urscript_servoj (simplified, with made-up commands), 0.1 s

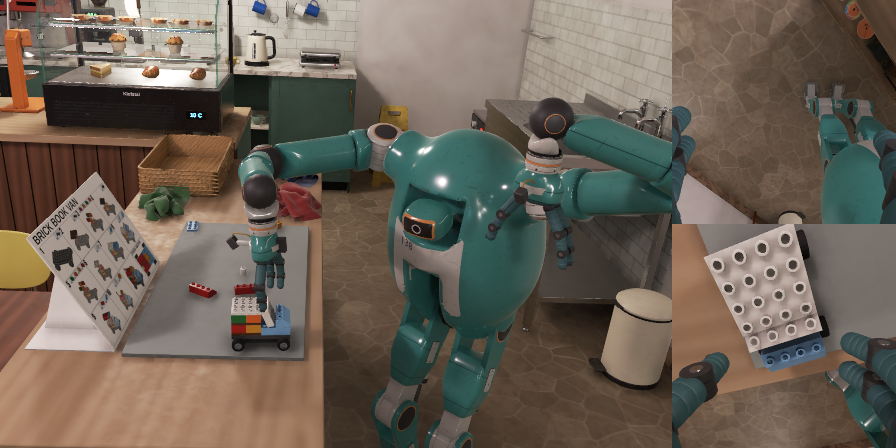R joints 83 47 -59 84 89 -97 -159, 508 -139 131, -6 6 -100, -83 -55 2, 80, tips 0 -49 146, 12 48 147, -12 48 147. L joints 104 101 -58 124 -54 107 -36, 285 319 340, 0 0 -100, 0 -100 0, 126, tips 0 75 145, 12 -74 147, -12 -74 147. Torso joints 481. Base. Camera 1292 769 807, -68 -62 -39, -69 72 5
right: servoj([1.4532, 0.8136, -1.0374, 1.4705, 1.5610, -1.6862, -2.7817])
right: rq_move(92)
right: set_thumb([0.000, -0.049, 0.146])
right: set_index([0.012, 0.048, 0.147])
right: set_middle([-0.012, 0.048, 0.147])
left: servoj([1.8228, 1.7686, -1.0165, 2.1586, -0.9479, 1.8665, -0.6341])
left: rq_move(0)
left: set_thumb([0.000, 0.075, 0.145])
left: set_index([0.012, -0.074, 0.147])
left: set_middle([-0.012, -0.074, 0.147])
set_torso([0.481])
set_base([0.000, 0.000, 0.0000])

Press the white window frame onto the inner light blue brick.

right: servoj([1.4691, 0.8073, -1.0458, 1.4944, 1.5239, -1.7070, -2.4009])
right: rq_move(93)
right: set_middle([-0.012, 0.049, 0.147])
left: servoj([1.8219, 1.7686, -1.0170, 2.1579, -0.9487, 1.8661, -0.6353])
set_base([0.000, 0.000, 0.0002])
